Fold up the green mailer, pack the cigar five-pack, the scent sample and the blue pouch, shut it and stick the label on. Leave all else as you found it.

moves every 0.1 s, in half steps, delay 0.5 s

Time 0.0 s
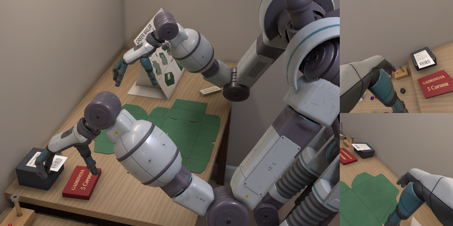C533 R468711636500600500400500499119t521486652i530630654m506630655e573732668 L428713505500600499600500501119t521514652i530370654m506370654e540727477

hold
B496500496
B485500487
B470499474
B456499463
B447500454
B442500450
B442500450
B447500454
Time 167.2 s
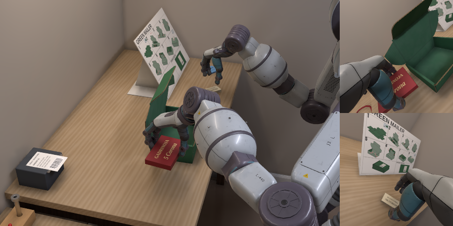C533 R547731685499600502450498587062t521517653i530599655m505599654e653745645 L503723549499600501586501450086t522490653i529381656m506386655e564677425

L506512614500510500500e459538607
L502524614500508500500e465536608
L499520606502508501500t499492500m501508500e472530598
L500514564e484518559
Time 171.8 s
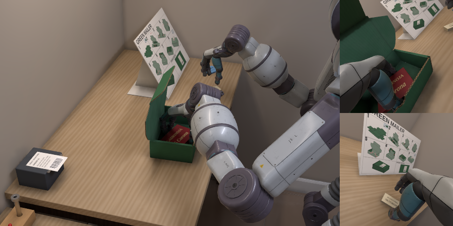C533 R547731685499600502450498587062t521517653i530599655m505599654e653745645 L513749601500600501577500437093t522494653i529380656m506380655e550705470

R500500500 L513434446507498495500i501493497e505470445
R501504503 L507454412511496492500i501496498e527468404
R501518512 L499468393514494489500i501496498e544464379
R502534523500502500500 L493472387517492488500i500495498e556456372
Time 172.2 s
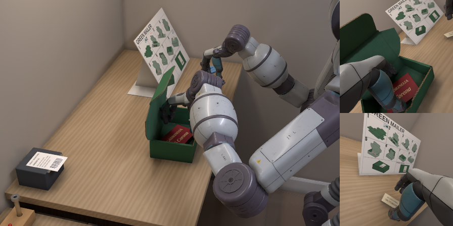C533 R547731685499600502450498587062t521517653i530599655m505599654e653745645 L513736601500600501577501437093t522496653i529382657m506382655e547700470

R503554530 L482476387520490486500i500498498e563448373
R502562532500502500500 L470474389520488486500e565440381
R501562521 L460476391521488484500i500498498e563436395
R500552509502502501500 L451474396520488486500i500501499e558432408
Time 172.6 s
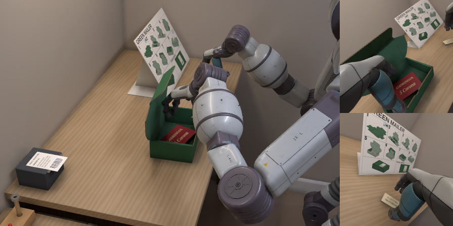C533 R547732686499600502450498587062t521517653i530599655m505599654e653745645 L515723587503600507579501438099t522502653i530382657m506382655e548694458

R502542501 L439480403519488485500e548438430
R500528500 L425478416517488488500
R500518500 L416484448513490491500
L413488482510494494500
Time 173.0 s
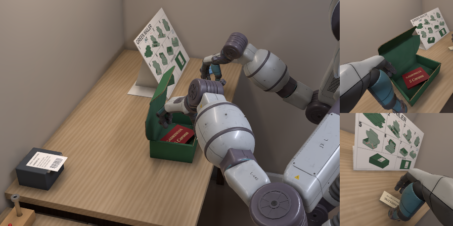C533 R548744692499600501451499587062t521517653i530599655m505599654e659745644 L511717564512597522583502445099t522502653i530381655m506382655e561683431

L409488522504496495500
L412490548
L447494541
L483498516499500502500
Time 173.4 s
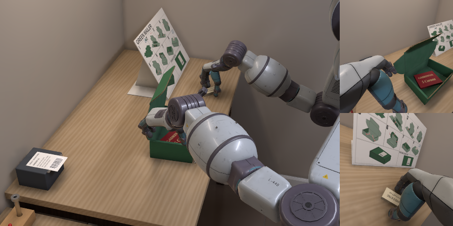C533 R548751693499600502452498588062t521517653i530599655m505599654e663746642 L498712545519591536588501452099t522502653i530383655m506382655e571670416

hold
hold
L499500502
hold
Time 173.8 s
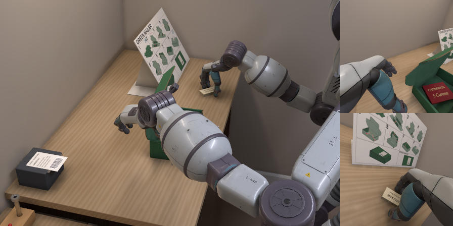C533 R548752693499600501452499588062t521516653i530599655m505599654e663746642 L479709550521589540589499454099t522502653i530383655m506382655e563675425

hold
L499500502
hold
hold
